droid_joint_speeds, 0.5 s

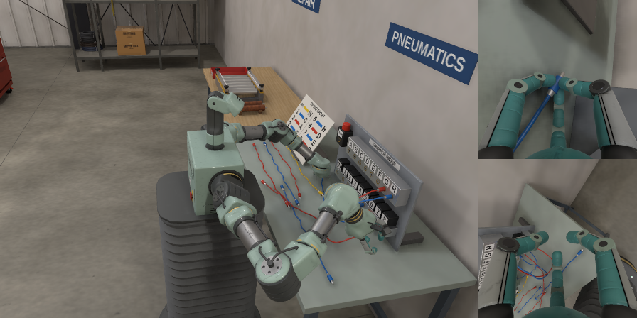R joints 145 85 -119 124 -124 95 10, 451 -432 328, 61 0 -79, -79 0 -61, 32, tips 0 -24 146, 21 12 147, -20 12 147. L joints 82 25 -122 61 -157 81 94, 695 393 16, 44 63 -63, 37 52 77, 10, tips 0 11 142, 13 -4 144, -14 -5 143. Torso joints 406. Base. Camera -152 -1137 1112, 20 83 -52, 98 -21 4

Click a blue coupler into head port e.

[0.00, 0.00, 0.00, 0.00, 0.00, 0.00, 0.00, 0.78, 0.000, 0.000, 0.000, 0.000, 0.000, 0.000, 0.000, 0.000, 0.000, 0.20, 0.17, -0.09, 0.49, -0.10, 0.24, 0.08, 1.00, 0.000, 0.000, 0.000, 0.000, 0.000, 0.000, 0.000, 0.000, 0.000, 0.000, 0.000, 0.000, 0.000]
